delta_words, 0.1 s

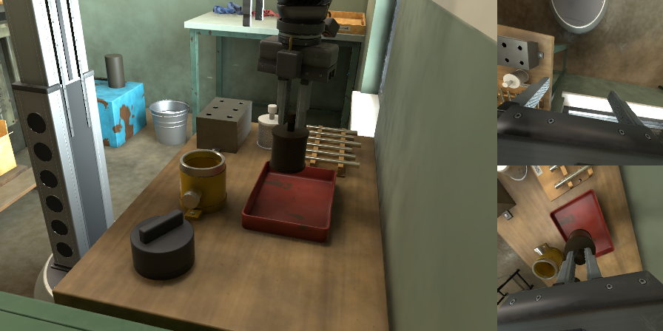R 79 239 623, 0 100 1, 89 1 -45, 19. L 18 161 1139, 0 100 0, 27 0 96, 110. Camera 403, 2 47 88, 100 -4 0

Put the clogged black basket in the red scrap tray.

R right 4 down 27 near 2 tipaway 0 close 11 L near 1
